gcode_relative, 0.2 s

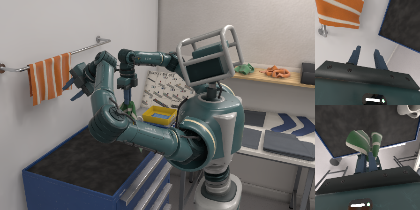R 430 -93 440, 0 -1 -100, -1 -100 1, 8. L 517 205 564, 76 0 -65, -65 1 -76, 40. Base. Camera -194 1126 973, 34 -86 -37, -93 -37 2

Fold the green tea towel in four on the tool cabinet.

T1 G91 G1 X0.7 Y6.0 Z-6.1 A0.0 B0.0 C0.0 S5.6
